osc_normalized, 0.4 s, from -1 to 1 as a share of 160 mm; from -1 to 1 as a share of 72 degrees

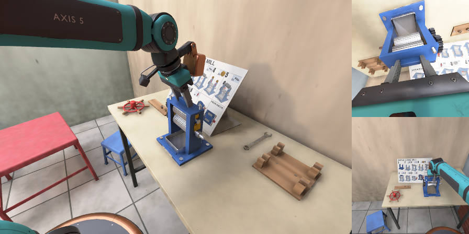R 543 -86 201, 37 -13 -92, 34 94 0, 50. Camera 134 -351 448, 68 50 -54, 58 -81 -1

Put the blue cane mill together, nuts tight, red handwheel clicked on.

[-0.001, -0.004, 0.019, 0.000, 0.003, -0.001, -0.12]
